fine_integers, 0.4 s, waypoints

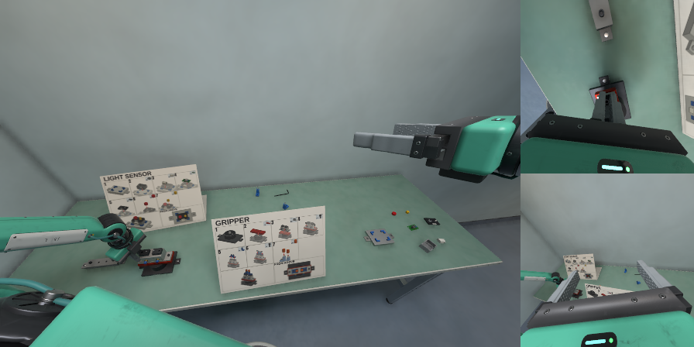R 436 -102 1507, 64 70 -32, 71 -69 -11, 110. L 319 579 935, 1 0 -100, 100 -6 1, 8. Base. Head 15 40. Camera 136 24 1637, 74 20 -64, 26 -96 0
43627,-10219,150667,-20485,-7743,-14023,11000,31909,57901,93510,22810,21561,85,837,0,0,0,2672,6899

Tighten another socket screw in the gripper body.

43635,-10202,150665,-20473,-7739,-14035,11000,31651,57794,93485,17710,25922,83,2337,-2,1,3,2672,6899
